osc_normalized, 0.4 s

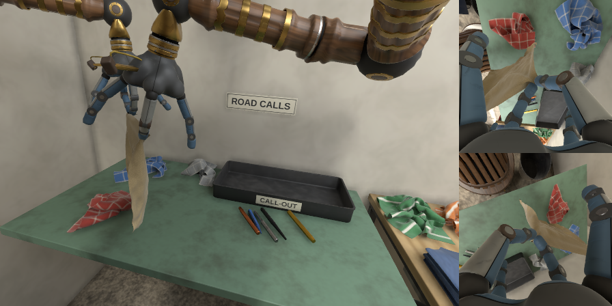R 411 126 324, -1 31 -95, 88 45 14, 0, tips 0 -10 175, 115 0 177, 0 8 174, -116 0 177. L 598 301 322, -3 -8 -100, 60 80 -8, 0, tips 0 11 175, 116 0 177, -1 -9 175, -127 0 173. Base. Camera -42 -196 485, 90 22 -36, 26 -96 6

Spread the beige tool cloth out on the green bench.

[-0.081, 0.287, 0.005, 0.048, 0.089, -0.267, 1.00, 0.000, 0.000, 0.000, 0.000, 0.000, 0.000, 0.000, 0.000, 0.000, 0.000, 0.000, 0.000, 0.095, 0.060, 0.002, 0.030, -0.023, -0.302, 1.00, 0.000, 0.000, 0.000, 0.000, 0.000, 0.000, 0.000, 0.000, 0.000, 0.000, 0.000, 0.000, 0.000, 0.000, 0.000]
